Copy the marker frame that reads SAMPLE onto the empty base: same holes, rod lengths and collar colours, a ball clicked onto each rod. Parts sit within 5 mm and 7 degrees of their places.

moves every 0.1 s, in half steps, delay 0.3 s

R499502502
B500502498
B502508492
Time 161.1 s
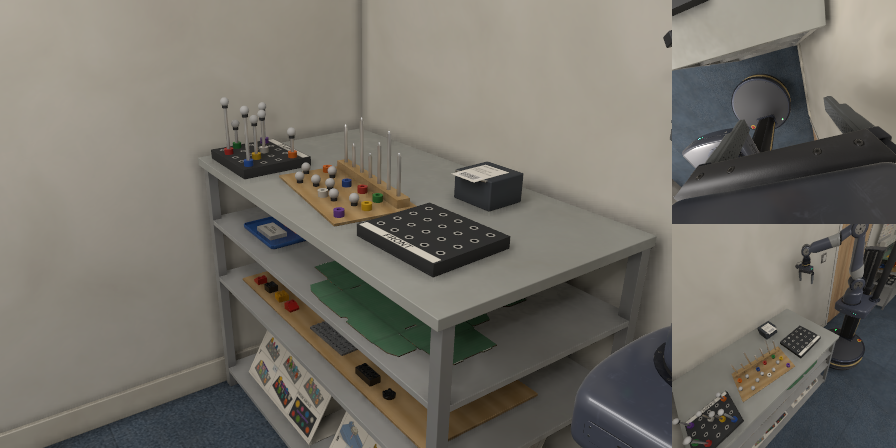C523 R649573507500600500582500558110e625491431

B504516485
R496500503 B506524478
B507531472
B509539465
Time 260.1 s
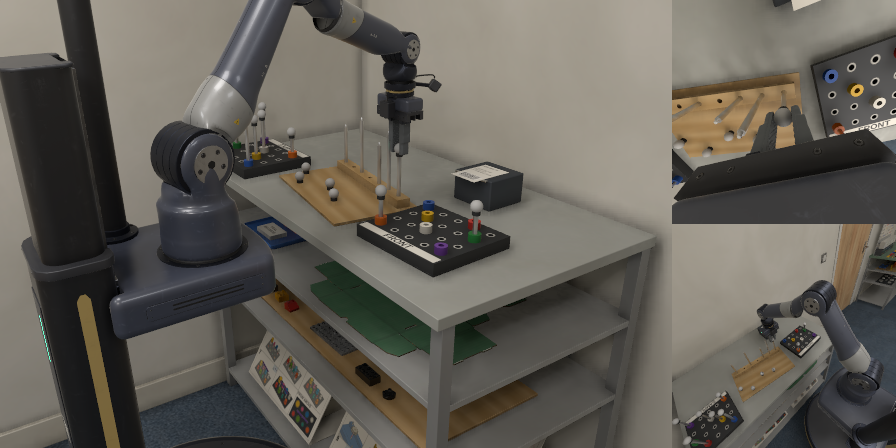C523 R534606601501600500554500416023e479509549

R499446497
R499464497
hold
hold
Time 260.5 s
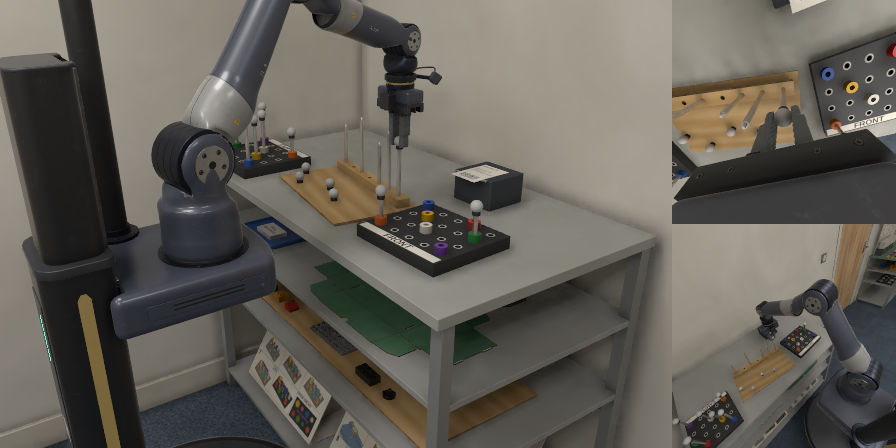C523 R534600600500600500554500416023e478508548

R498498499
hold
hold
R499498497
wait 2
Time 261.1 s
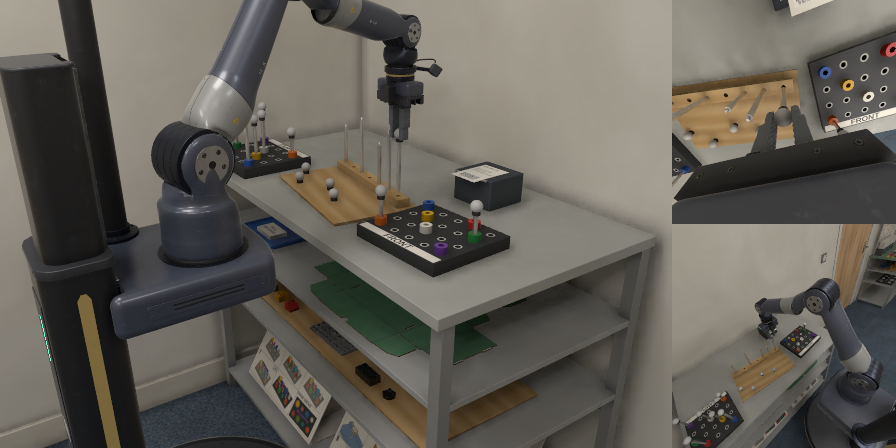C523 R534598600500600500554500416023e477507547

R502496474
R507494447
R512490421
R514490404
R516490394
R515490396
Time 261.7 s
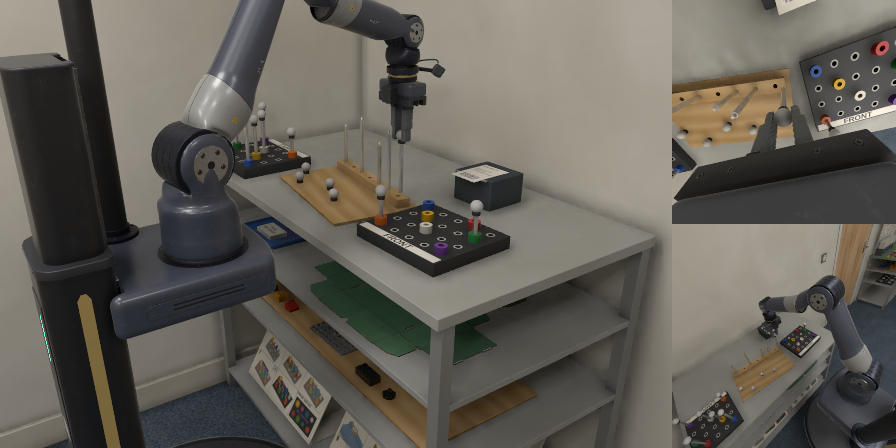C523 R535597593500600500554500416023e476505544

R515490396
R518490395
R518490395
R516492398
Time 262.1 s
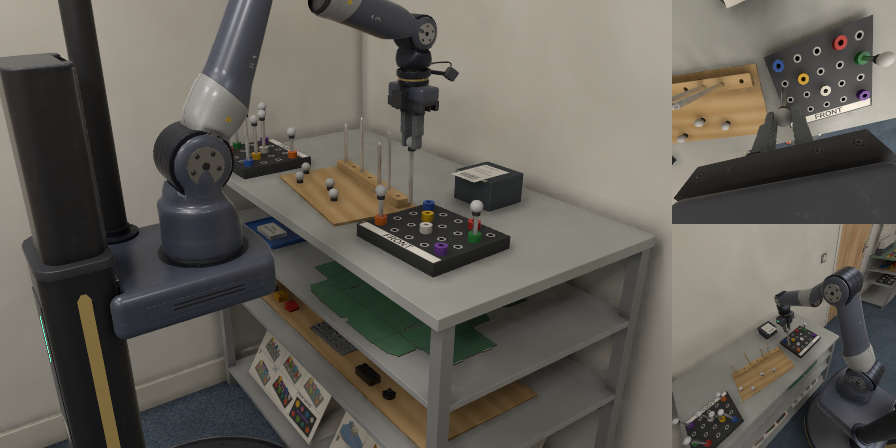C523 R539595571500600500554500416023e474500533

R515492396
R516492394
R515492396
R515496400
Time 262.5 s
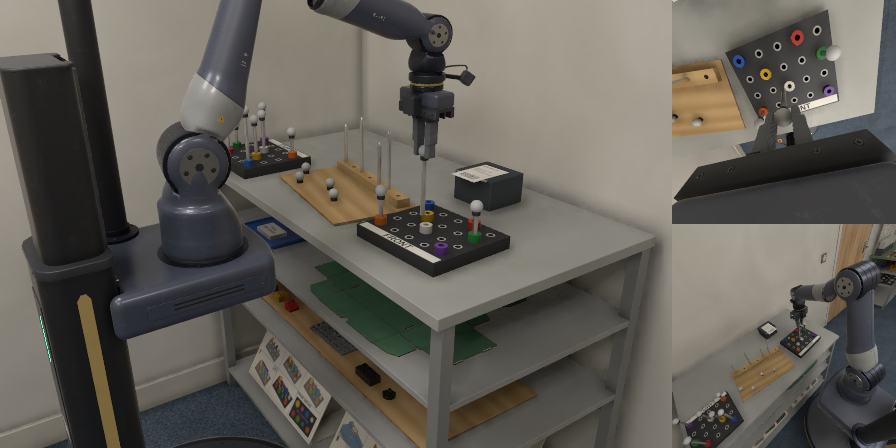C523 R543593549500600500554500416023e472497523

R512506423
R508516450
R503514477
hold
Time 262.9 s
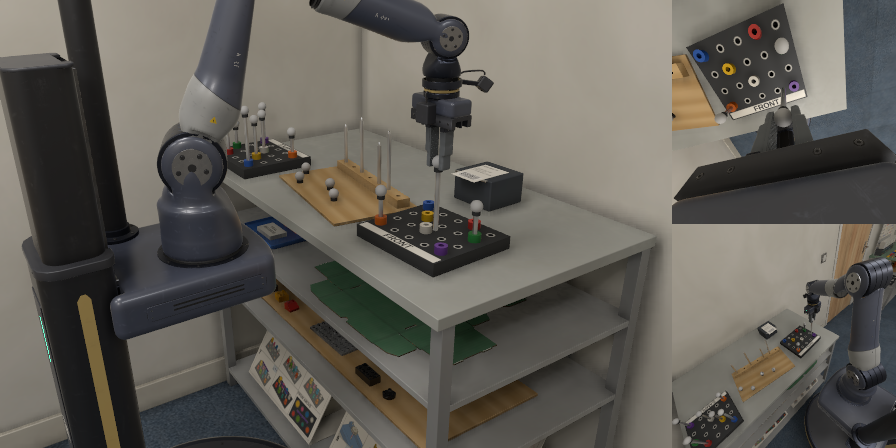C523 R546592527500600500554500416023e471495516

hold
hold
hold
hold
